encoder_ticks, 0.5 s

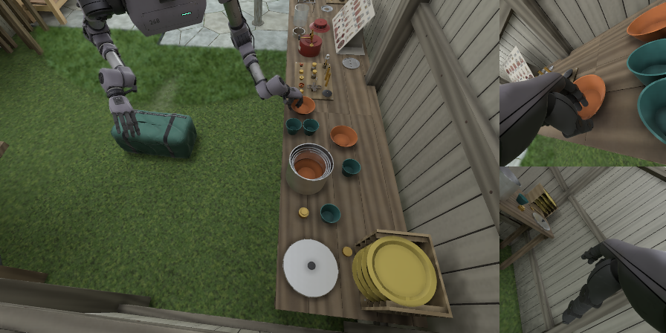R joints -55 14 138 -24 -18 16, 285 -303 1094, 52 -19 -83, 84 26 47, 96, tips 15 -12 123, 26 105 124, 5 106 125, -16 106 122, -40 102 103. L joints -19 17 90 -27 -77 103, 272 497 873, 0 9 -100, 1 -100 -9, 26, tips 15 -26 124, 22 -67 125, 5 -67 125, -11 -40 66, -27 -38 59. Torso joints 642. Base. Camera 1066 -109 1867, -47 19 -86, 41 91 -2
1424,2211,3621,1773,1842,2232,96,15,-12,123,26,105,124,5,106,125,-16,106,122,-40,102,103,1833,2238,3075,1743,1173,3220,26,15,-26,124,22,-67,125,5,-67,125,-11,-40,66,-27,-38,59,642,0,0,2048

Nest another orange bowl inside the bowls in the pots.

1424,2211,3621,1773,1842,2233,96,15,-12,123,26,105,124,5,106,125,-16,106,122,-40,102,103,1844,2228,3030,1729,1206,3234,24,15,-28,124,23,-67,125,5,-67,125,-12,-40,66,-27,-38,59,642,0,0,2048
